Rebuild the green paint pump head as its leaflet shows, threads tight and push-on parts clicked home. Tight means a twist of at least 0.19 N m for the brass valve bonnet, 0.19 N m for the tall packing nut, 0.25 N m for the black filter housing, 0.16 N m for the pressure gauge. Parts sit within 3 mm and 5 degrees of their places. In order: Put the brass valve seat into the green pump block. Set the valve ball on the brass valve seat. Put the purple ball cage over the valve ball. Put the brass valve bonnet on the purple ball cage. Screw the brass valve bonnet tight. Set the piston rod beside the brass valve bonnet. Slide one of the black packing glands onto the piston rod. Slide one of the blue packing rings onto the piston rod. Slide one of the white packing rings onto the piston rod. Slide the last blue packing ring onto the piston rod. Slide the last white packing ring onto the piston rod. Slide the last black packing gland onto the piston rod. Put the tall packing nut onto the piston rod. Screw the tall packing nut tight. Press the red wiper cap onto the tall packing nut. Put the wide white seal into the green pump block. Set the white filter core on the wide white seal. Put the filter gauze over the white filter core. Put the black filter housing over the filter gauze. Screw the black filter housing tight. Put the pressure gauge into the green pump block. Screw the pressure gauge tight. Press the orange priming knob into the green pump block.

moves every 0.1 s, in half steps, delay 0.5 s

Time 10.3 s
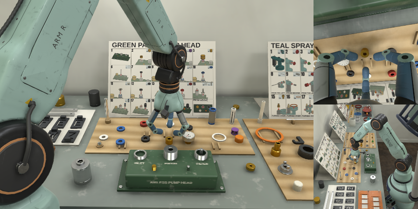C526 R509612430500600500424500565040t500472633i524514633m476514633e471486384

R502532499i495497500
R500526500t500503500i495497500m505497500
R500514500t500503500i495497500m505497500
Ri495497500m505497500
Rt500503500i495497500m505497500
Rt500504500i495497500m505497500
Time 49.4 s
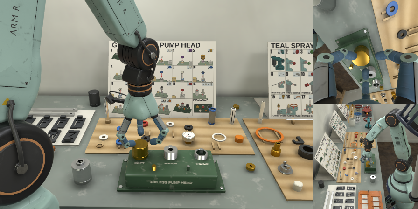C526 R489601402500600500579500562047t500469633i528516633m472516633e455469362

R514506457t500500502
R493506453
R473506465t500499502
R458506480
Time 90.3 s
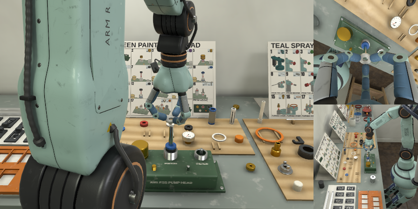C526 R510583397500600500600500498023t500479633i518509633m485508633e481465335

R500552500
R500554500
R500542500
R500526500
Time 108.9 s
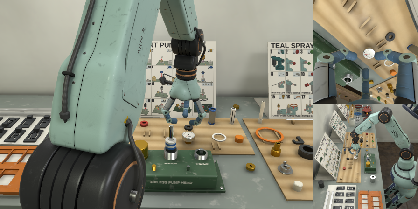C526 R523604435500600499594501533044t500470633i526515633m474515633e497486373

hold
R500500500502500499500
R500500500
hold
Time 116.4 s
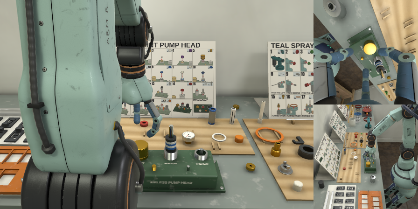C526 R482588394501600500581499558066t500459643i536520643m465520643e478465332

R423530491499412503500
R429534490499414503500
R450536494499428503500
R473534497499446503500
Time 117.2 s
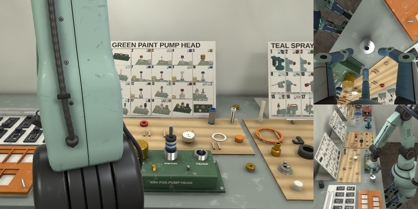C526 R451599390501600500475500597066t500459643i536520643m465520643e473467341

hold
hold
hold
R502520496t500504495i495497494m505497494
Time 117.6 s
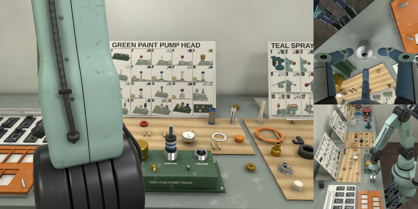C526 R449603389500600500458500591066t500459643i536520643m465520643e471468345

R504540495t500505494
R503550498t500505494i495498494m504498494
R500550500t500503496i496498494m504498494
R500540500500500500500i496498496m504498496
R500526500i496498497m504498497
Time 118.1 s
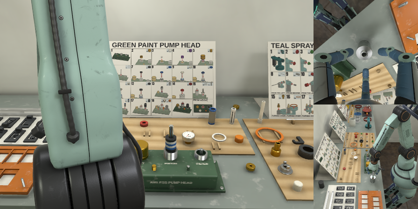C526 R449603389500600500458499591066t500459643i536520643m465520643e470469346

R500512500t500501498i496498499m504498499
R500506500t500503497
Rt500504498i495497500m505497500
R500502500t500504499i500499500m500499500
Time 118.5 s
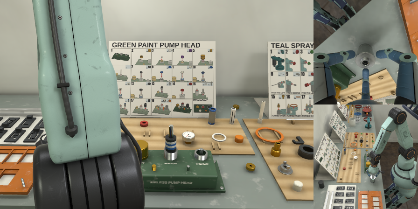C526 R449614389500600500458500591051t500466636i529517635m471517635e467473356

R500502500t500501501i498498499m502498499
R502504499t500504499i493496496m507496496
R500504500t500508497i487493493m513493493
R500504500t500510496i486493492m513492492
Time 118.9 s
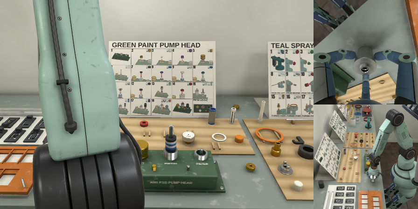C526 R449617389500600500458500591045t500467633i525515633m475515633e466474358

R500504500i487493493m513493493
hold
hold
R504478500500470500500
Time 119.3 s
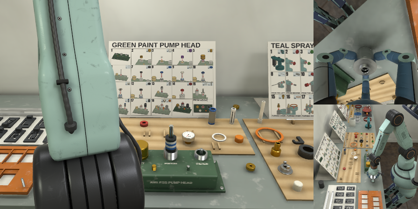C526 R449617389500600500458500591043t500468634i525514633m475514633e466474358

R512452500500438500500
R532432502500428500500
R555426507500428500500
R572432509501428497500
R580440511501428497500
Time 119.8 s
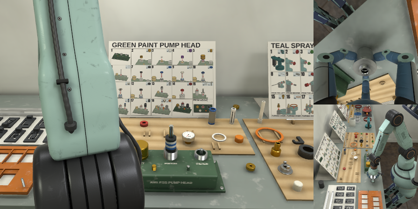C526 R449617389500600500455500589041t500469633i524514632m476514632e467474357

R585444511499428498500
R588448511499428498500
R589448510500428496500
R588448511500428496500
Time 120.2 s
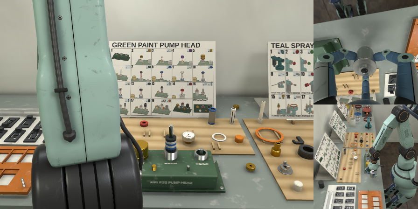C526 R458602390499600500415499553041t500469633i524514632m476514632e475467342

R589448510501426497500
R589448510501428497500
R589452510500430496500
R588460511500430496500t500509496i488494494m512494494
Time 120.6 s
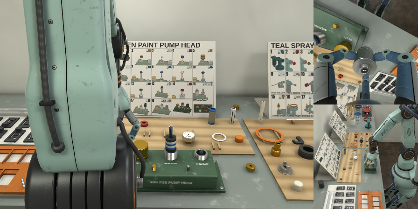C526 R476590393499600500400499501041t500469633i524514632m476514632e478465331

R568482509498440497500
R545504506499454498500
R524510505499474498500
hold
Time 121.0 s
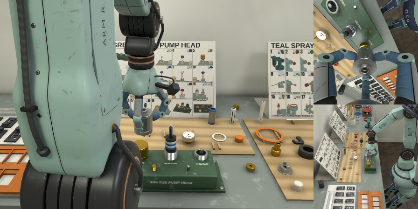C526 R493580395499600500411499455041t500469633i524514632m476514632e478464328

R502500499
hold
hold
hold
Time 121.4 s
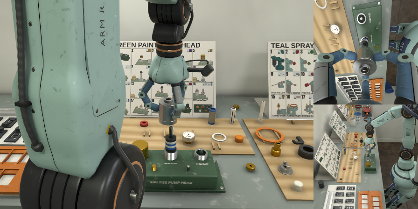C526 R508577397499600500441499419041t500469633i524514632m476514632e480465332

hold
R500522500502500499500
R501546497
R502554499503500501500
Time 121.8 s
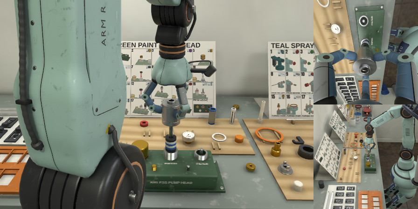C526 R509577397500600500442500418041t500469633i524514632m476514632e480465332

R500548500
R499542498
R500536500
R500534500
R500534500
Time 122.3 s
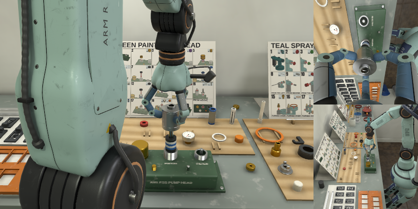C526 R509583397500600500442500418041t500469633i524514632m476514632e482466336

R500532500
R500530500500506500500t500510495i489493495m513494495
R500518500500542500500
R498506501500580500500
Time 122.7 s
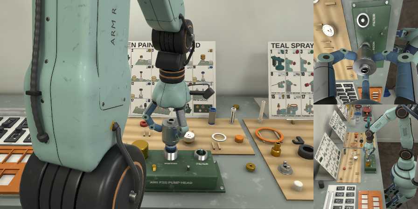C526 R509592397500600501442501418041t500469633i524514632m476514632e484467341

R498500501500596500500
R500500500500602500500
R500502500500604500500
R500502500502602499500
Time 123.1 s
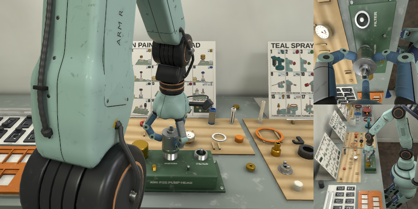C526 R509599397500600501441501419041t500469633i524514632m476514632e486469346

R500500500502600499500
R501500502500602500500
R501502502501602502500
R503502501501600502500
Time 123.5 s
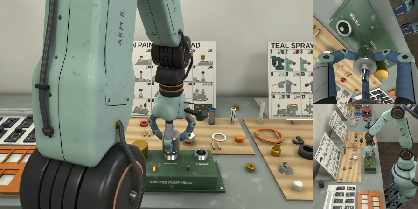C526 R509600397501600500403501474041t500469633i524513632m476514632e486469347

R502502499500602500500i488495495m512493494
R502502499500602500500
R502502499500602500500
R502502499500602500500
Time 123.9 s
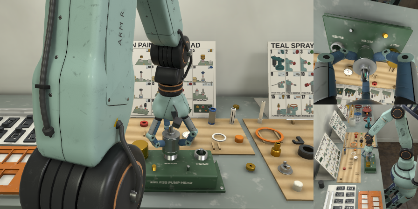C526 R509600398501600500413501549041t500470633i524514632m476514632e486469347

R503502498500600500500
R503502498501600502500
R503502498501602502500
R503502498501602502500
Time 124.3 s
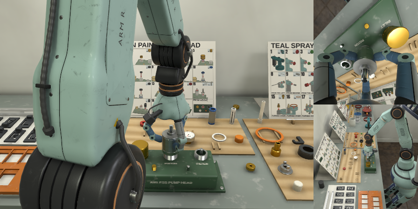C526 R509600398501600500480501598041t500470633i524514632m476515632e486469348

R502502496500602500500
R502502496500600500500
R502502496501602502500
R502502496501602502500
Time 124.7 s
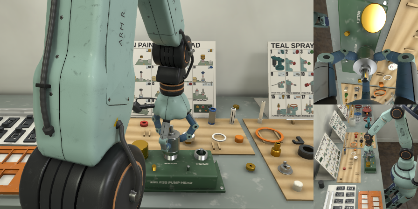C526 R509600398500600499554501584041t500470633i524514632m477515632e487470348

R502502496501600502500
R500502496501602502500
R500502496500602500500
R500500496500602500500
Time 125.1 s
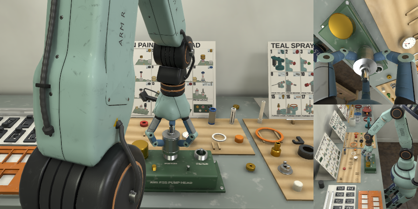C526 R510600398500600499597500523041t500470633i524514632m477514632e487469348

R500500496501600502500
R500502496501600502500
R498502497501602502500
R499500498501594502500
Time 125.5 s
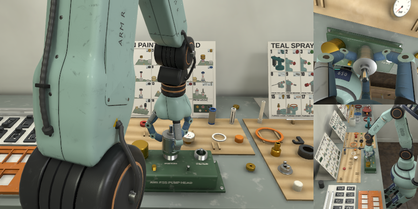C526 R510600397499600500591501458041t500469633i525514632m477514632e487469348

R499500498500558500500
hold
hold
hold
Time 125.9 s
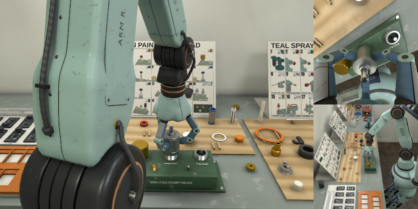C526 R509600397499600501527501404041t500469633i524513632m476514632e486469347

R501502497t500505498i493498498m506497498
R501502497500492500500t500499500i499500500m501500500
R501502497500486500500t500498503i502501500m498501500
R499502498502476499500t500497505i504502500m497502500
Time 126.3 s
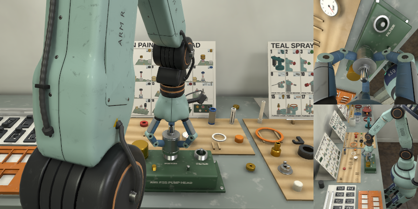C526 R509600397500600501491500400041t500469633i524513632m476514632e486469347

R500498500502444499500t500497505m498502500
R500494500500410500500t500497503i502501500
R501494502499398498500t500500499i503502503m497502503
R501494502499394498500t500502497
R500494500500394500500t500502497
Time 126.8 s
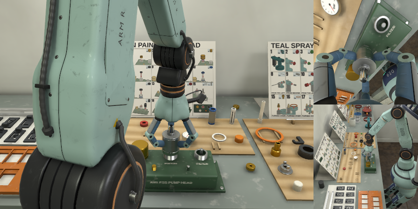C526 R509600397500600500496500400044t500467634i524514632m475514633e486469347

R500494500500396500500
R501494502499394498500
R501494502499394498500
R500494500500394500500
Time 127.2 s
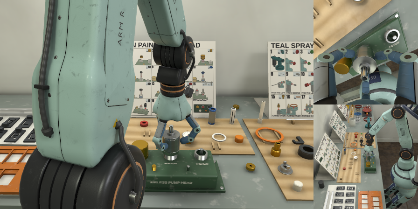C526 R509599397500600501552501414050t500464638i528516633m473516633e486469347

R500496500500396500500
R501496502499396498500
R501494502499394498500
R500496500500394500500
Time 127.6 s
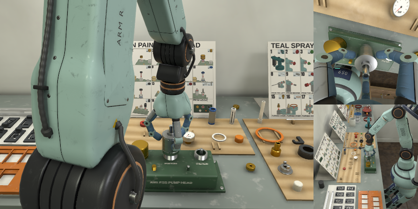C526 R509598397500600500597500477052t500466635i530517635m471517635e486469346

R500500500500396500500
R500500500499396498500
R500500500499394498500
R500500500499394498500
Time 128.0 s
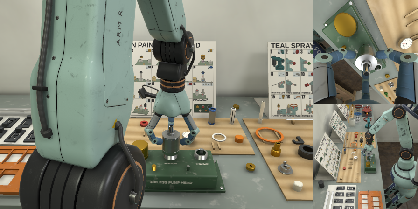C526 R509597397500600500584500554052t500466635i530517635m471517635e485468345

R500500500499396498500
R500500500500396500500
R500500500498396501500
R500500500499396498500
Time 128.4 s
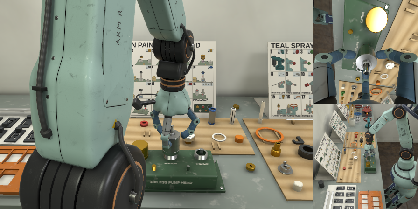C526 R509596397500600500510500600052t500466635i530517635m471517635e485468345

R500500500499394498500
R500500500499396498500
R500500500500396500500
R500500500500396500500
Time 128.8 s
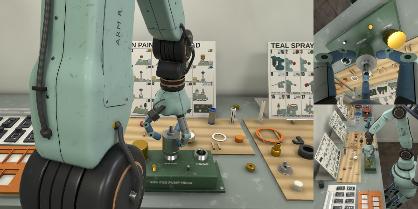C526 R509596397500600500443500582052t500466635i530517635m471517635e485468345

R500500500499394498500
R500500500499394498500
R500500500500402500500
R500500500500440500500
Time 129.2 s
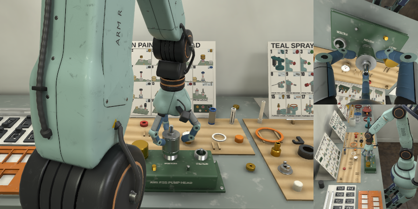C526 R509596397500600500401500517052t500466635i530517635m471517635e485468345

R500500500500480500500
hold
hold
R500500500500504500500t500505497i496497497m504498497
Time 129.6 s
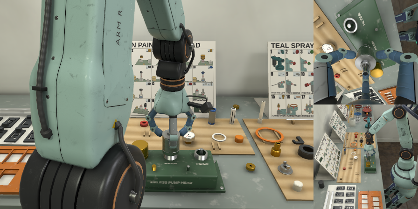C526 R509596397500600500425500434052t500466635i530517635m471517635e485468345

R500500500500506500500
R500500500500508500500i496498498
R500500500500508500500t500498501i497499499m499501500
R499500498500514500500t500497501i495498500
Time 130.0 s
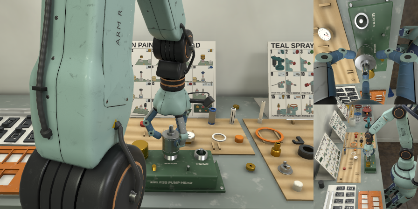C526 R509596397500600500438500422052t500466635i530517635m471517635e485468345

R499500498500526500500t500500501i497498498m504497498
R500500500500556500500t500506498i492496496m510494495
R501500502500590500500t500510496i488494493m514491492
R501500502501604502500t500509496m513491493
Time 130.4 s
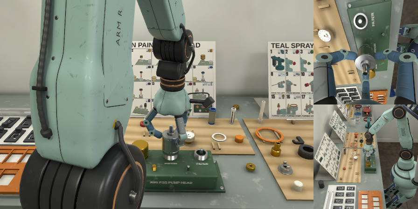C526 R509596397500600500434500425045t500469633i526515633m473516633e485468345

R501500502501608502500i489494494
R503498501500608500500
R503498501500606500500
R503498501500608500500
